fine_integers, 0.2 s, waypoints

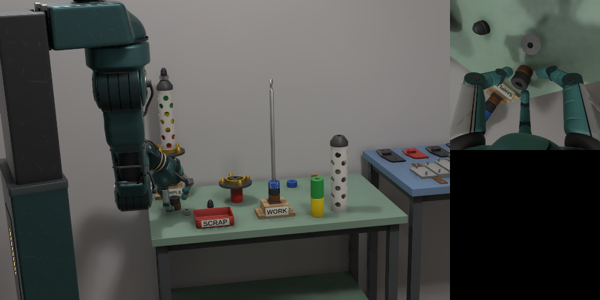R 333 498 35, 24 37 -90, -97 10 -22, 49, tips 0 -34 152, 27 16 152, -29 17 152. Base. Camera -251 -1392 721, 36 90 -26, 92 -38 -4
33256,49838,3507,-18528,19505,1426,4930,0,-3350,15228,2732,1578,15166,-2927,1690,15225,0,0,0

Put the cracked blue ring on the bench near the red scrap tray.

32725,48555,4595,-18676,19470,1443,5170,0,-3355,15235,2951,1673,15232,-2966,1724,15235,0,0,-2
